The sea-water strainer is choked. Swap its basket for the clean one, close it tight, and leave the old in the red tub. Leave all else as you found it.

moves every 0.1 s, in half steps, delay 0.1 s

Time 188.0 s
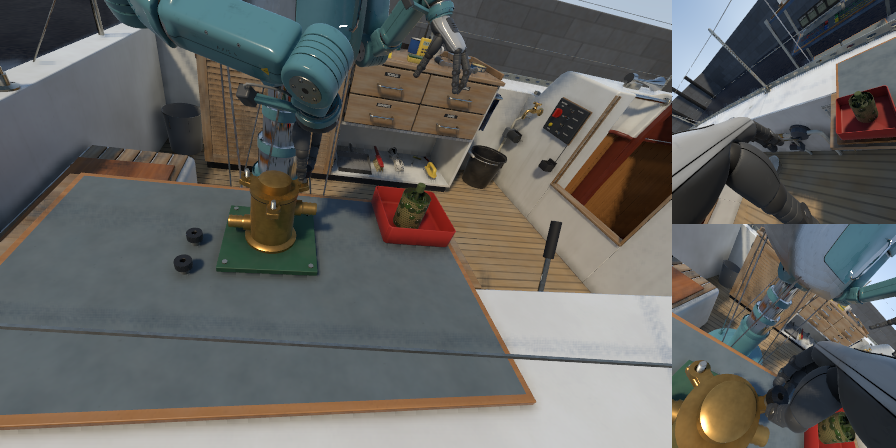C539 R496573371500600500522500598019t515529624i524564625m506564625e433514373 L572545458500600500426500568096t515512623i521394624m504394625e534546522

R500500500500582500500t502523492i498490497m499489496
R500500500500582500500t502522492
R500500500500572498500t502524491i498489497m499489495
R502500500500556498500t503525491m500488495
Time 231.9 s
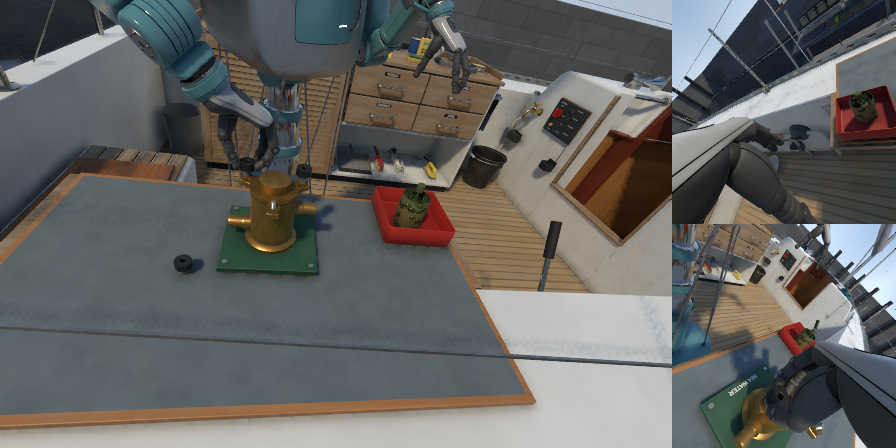C539 R471572368499600500595501530019t514530624i524563626m506564625e392491381 L572545458500600500426500568096t515512623i521394624m504394625e534546522

R500500498500542498500
R500502498500532500500
R500500498500528500500
R500500500500526500500
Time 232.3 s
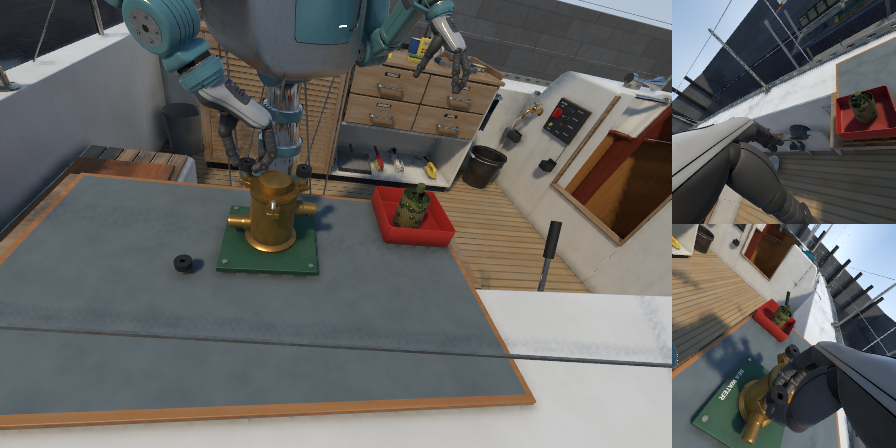C539 R471572368500600500600500498019t515530624i524563626m506564625e394477376 L572544458500600500426500568096t515512623i521394624m504394625e534546522

R498500500500526500500
R498500500500528500500
R500500500500532500500
R500500500500544500500
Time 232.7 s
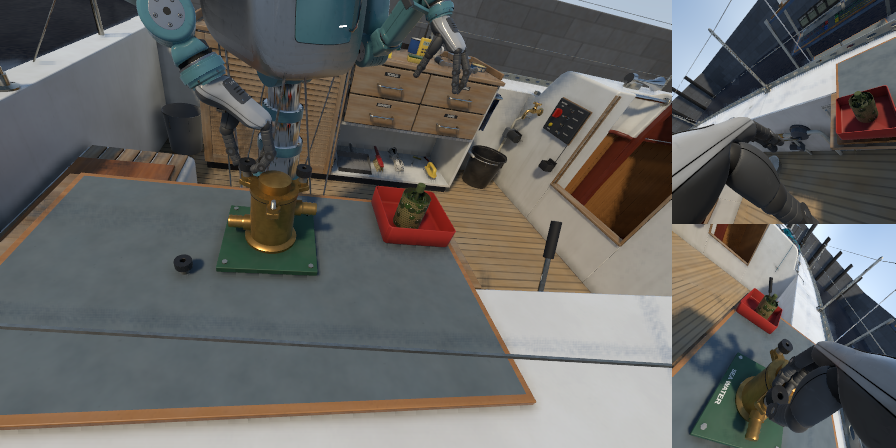C539 R471572368500600500598500479019t515530624i524563626m506564625e395475375 L572545458500600500426500568096t515512623i521394624m504394625e534546522

R500500498500556500500
R500500498500562500500t503518495m500491497
R500498498500574500500
R502498498500590500500
